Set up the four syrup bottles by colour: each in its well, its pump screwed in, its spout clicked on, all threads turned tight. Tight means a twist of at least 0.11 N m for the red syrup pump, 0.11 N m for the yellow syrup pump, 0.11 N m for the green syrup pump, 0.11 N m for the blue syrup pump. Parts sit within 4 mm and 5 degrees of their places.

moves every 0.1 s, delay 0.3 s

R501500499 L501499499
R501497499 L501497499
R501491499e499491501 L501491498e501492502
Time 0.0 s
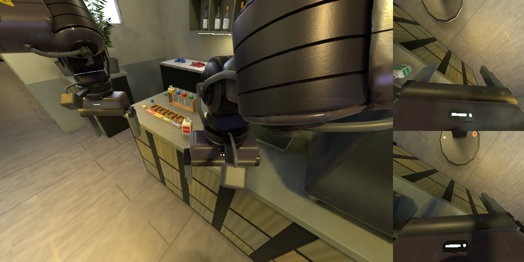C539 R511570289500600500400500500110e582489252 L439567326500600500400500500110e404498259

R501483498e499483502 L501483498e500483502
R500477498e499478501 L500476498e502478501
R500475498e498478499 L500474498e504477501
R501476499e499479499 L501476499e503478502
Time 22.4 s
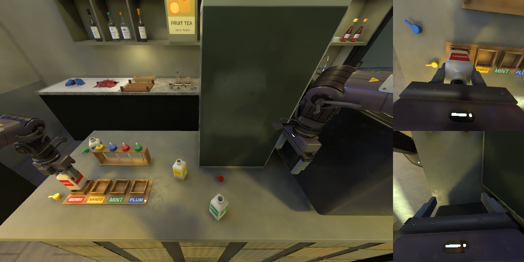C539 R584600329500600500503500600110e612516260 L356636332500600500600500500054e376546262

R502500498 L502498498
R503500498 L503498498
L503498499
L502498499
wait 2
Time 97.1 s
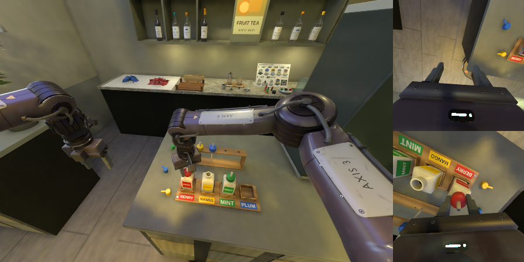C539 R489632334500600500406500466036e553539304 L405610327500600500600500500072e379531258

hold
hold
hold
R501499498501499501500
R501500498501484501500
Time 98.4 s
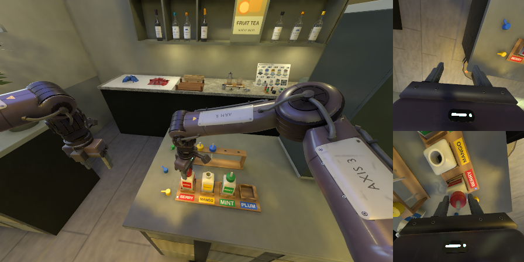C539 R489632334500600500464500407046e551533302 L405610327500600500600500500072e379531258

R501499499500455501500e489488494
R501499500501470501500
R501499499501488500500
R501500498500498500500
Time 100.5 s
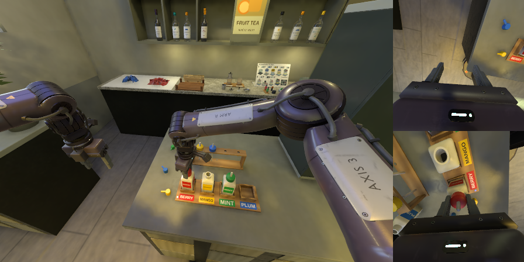C539 R489632334500600500457500410036e551533302 L405610327500600500600500500072e379531258

R500499499500524501500
R500499499500523501500
R501499498500516500500
R501499498499507500500
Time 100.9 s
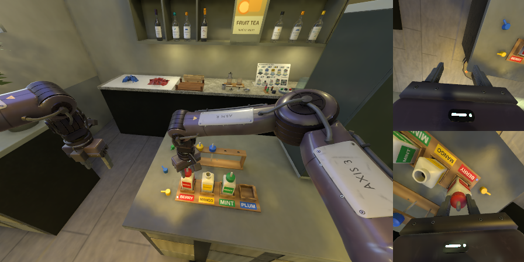C539 R489632334500600500415501447036e553537303 L405610327500600500600500500072e378531258

hold
hold
R501499497500502501514
hold
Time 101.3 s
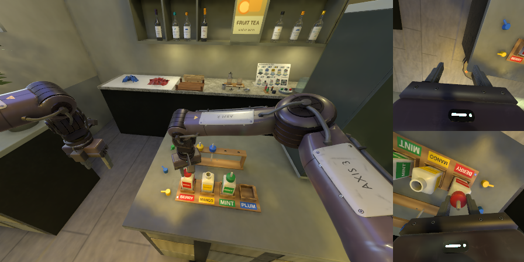C539 R489632334500600500406500466036e553539303 L405610327500600500600500500072e379531258

hold
hold
hold
R501499499500501500500
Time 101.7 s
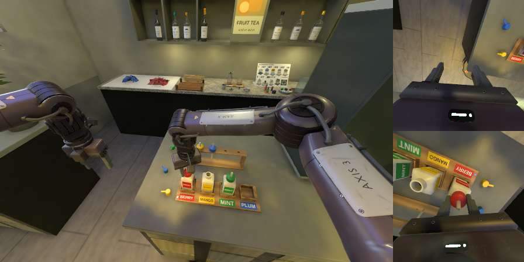C539 R489632334500600500406500467036e554539303 L405610327500600500600500500072e379531258

R501496500500500500500
R501487499500498500500
R504474499500496500500e500481495
R509462497500493500497e503467490
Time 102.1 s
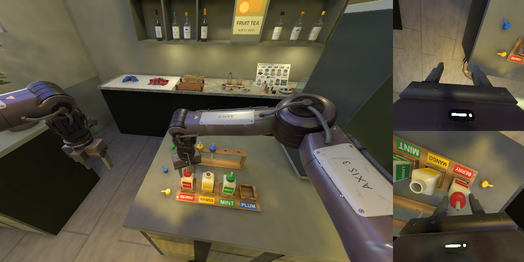C539 R489632334500600500405500468050e554540304 L405610327500600500600500500072e379531258

R518460496500491500500e511464487
R533471495500490500500e524469486
R546484494500490500500e535480488
R552493494500491500500e541490489
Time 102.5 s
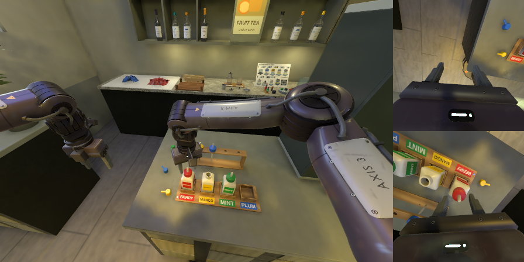C539 R491622334500600500408500462050e555531301 L405610327500600500600500500072e379531258

R554499494499491500500e542496488
R554500493499491500500e540497485
R553499493500491500500e539498483
R553499493500492500500e538499481
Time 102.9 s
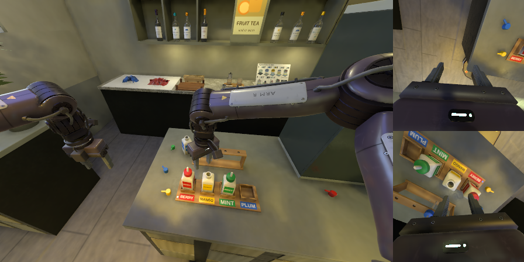C539 R508613332500600501414500448047e571521295 L405610327500600500600500500072e379531259

R554500493500492499500
R554502492500491499500
R554504493500491500500
R554506493500492500500
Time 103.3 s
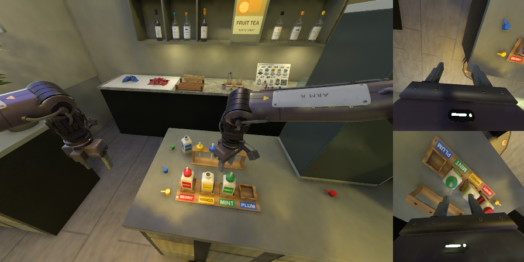C539 R532613330499600500422499437047e590520287 L405610327500600500600500500072e378531258

R553507492500492499500
R553509492500491499500
R552511492500491500500
R552512492500491500500
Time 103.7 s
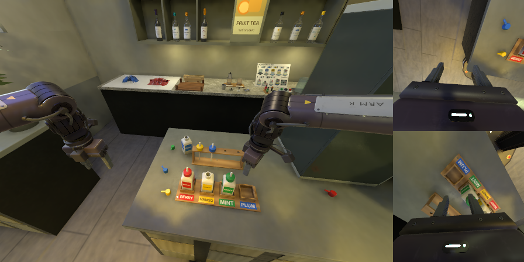C539 R555615327499600500431499427047e606523276 L405610327500600500600500500072e378531258

R551514492500491499500
R551515492500491499500
R550515492500491499500
R550514492501491500500e514523479
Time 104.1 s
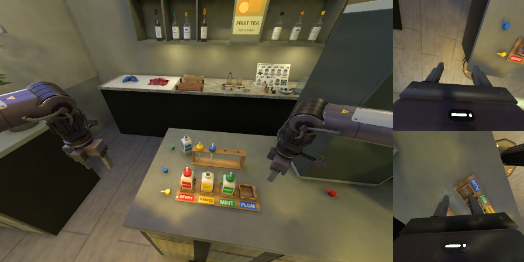C539 R578620324499600500442499419047e618530264 L405610327500600500600500500072e378531259

R551515492501492500500e513528480
R551515492500492499500e509524485
R550515492500491499500e506518488
R550515494500491499500e504515492
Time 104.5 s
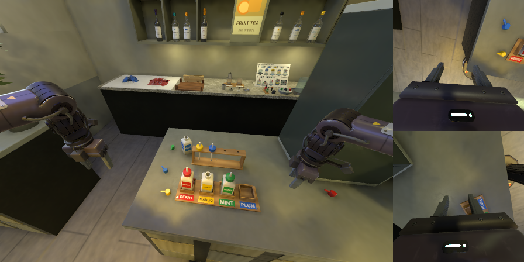C539 R600627321499600500453499411047e625540253 L404610327500600500600500500072e378531259

R549516495500492499500
R547516496500492499500
R543514498501493500500
R538512500501495500500
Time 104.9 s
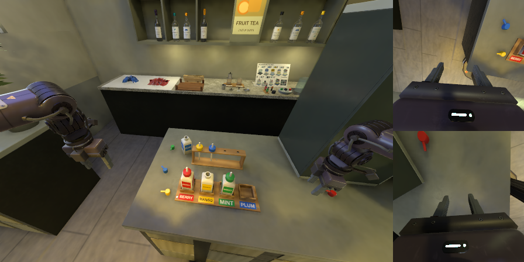C539 R623634318499600500465499406047e628549247 L404610327500600500600500500072e378531259

R533512501500496499500
R530512504500496499500e496505519
R529513507e493506524
R528514510500499499500e490506531
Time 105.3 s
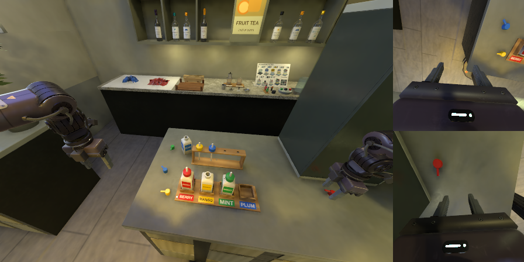C539 R642641317499600500475500403047e628551248 L404609327500600500600500500072e378531259

R526512513e485508535
R521513512e484512535
R516510510501500500500
R509504505
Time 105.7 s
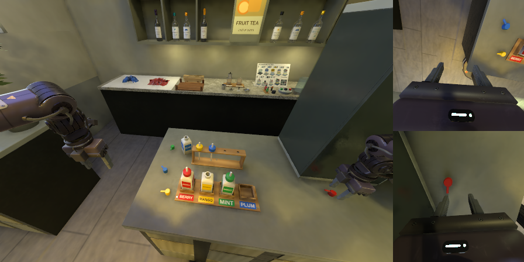C539 R656647321500600499479499402047e625553258 L404610327500600500600500500072e378531259

hold
hold
hold
hold
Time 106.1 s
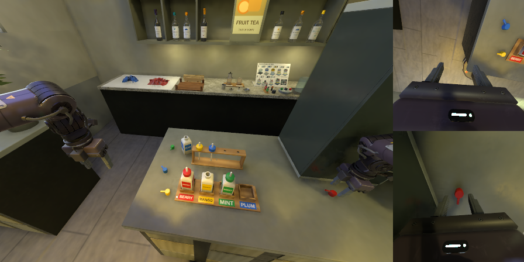C539 R664652325499600500479500402047e619557269 L404609327500600500600500500072e377531258

hold
hold
hold
R497499498
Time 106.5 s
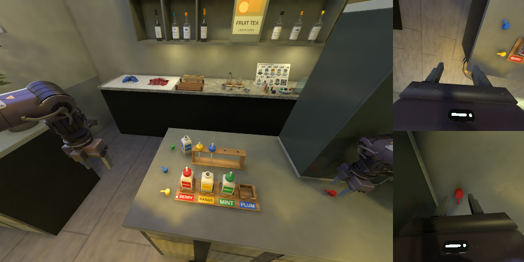C539 R664652325499600500479500402047e620557269 L404609327500600500600500500072e378531259

R496498498
hold
hold
hold
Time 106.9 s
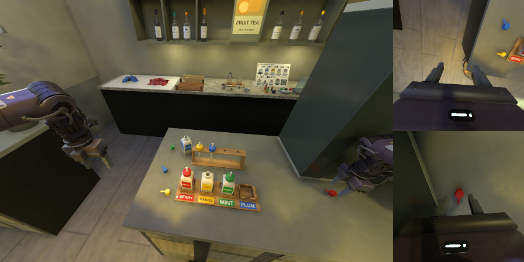C539 R663652325500600500479500402047e620557269 L404609327500600500600500500072e378531258

R498506498
R498512497
R499516497500499500500
R499517498
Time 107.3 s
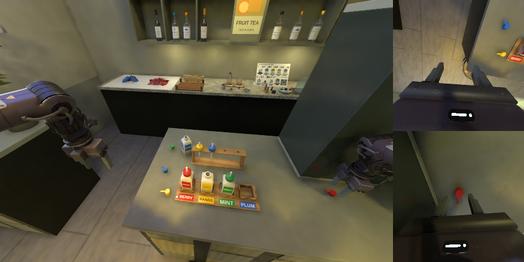C539 R663652325500600500479500402047e620557268 L404609327500600500600500500072e378531259

R499514499
R498509499
R498503498
hold
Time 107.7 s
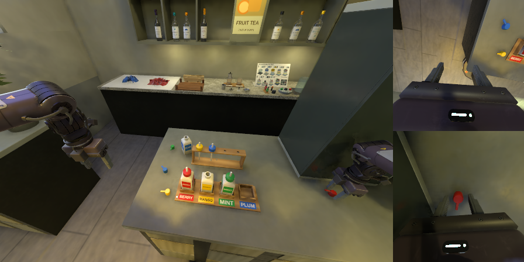C539 R663659325499600500480499402047e619560270 L404609327500600500600500500072e378531259

hold
R499499499500500500466
R499499499
hold
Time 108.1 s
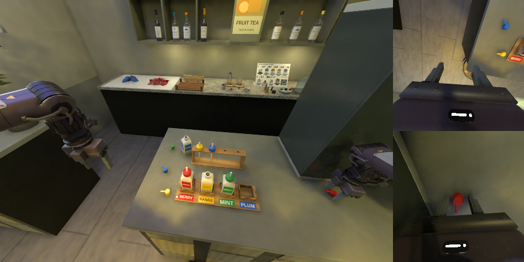C539 R663661325500600500480500402047e619562270 L404609327500600500600500500072e378531258

hold
hold
hold
hold
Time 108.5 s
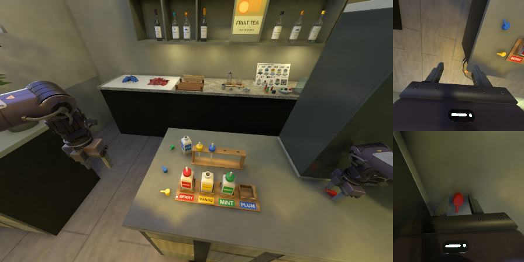C539 R663661325499600500480499402044e618562271 L404609327500600500600500500072e378531258

hold
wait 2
R498488498
R496476497
R484469491
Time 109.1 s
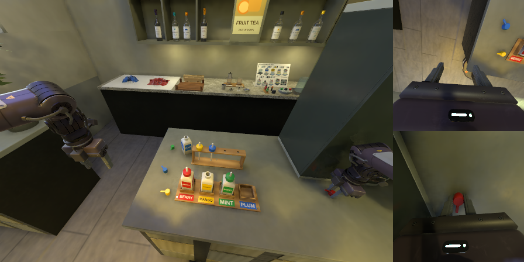C539 R663661325499600500480499402024e618562271 L404609327500600500600500500072e378531258

R470467484
R460468482500499500500
R454472483500496500500
R451476489500492500500
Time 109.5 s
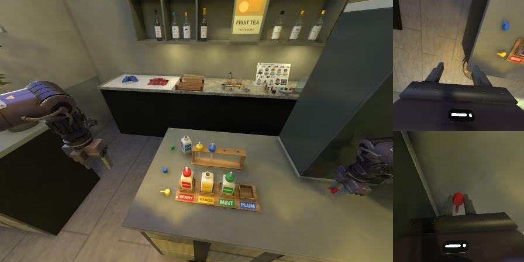C539 R658651322500600500480500402024e622556264 L404609327500600500600500500072e377531258

R449479496499489500500
R447481500499486501500
R446481503499484501500
R447481504500483501500e496489511
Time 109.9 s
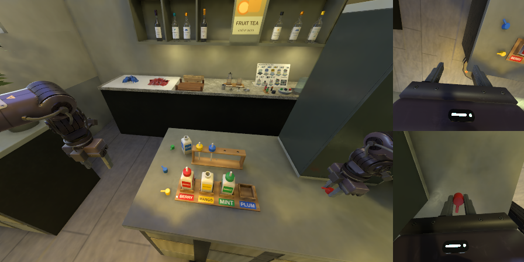C539 R639640317501600501488501401024e629554247 L404609327500600500600500500072e378531259

R447482504500482501500e495481515
R447482505500482500500
R448482505500482500500
R448483506499482501500
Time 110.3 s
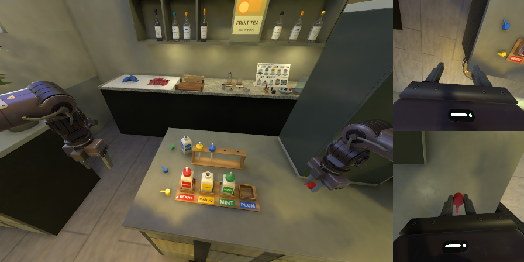C539 R615632319500600500513500401024e628552247 L404609327500600500600500500072e378531259

R447483507500482501500e485477529
R447483507500482501500e482473529
R448482506500482500500e479475530
R448484505500482500500e475473530
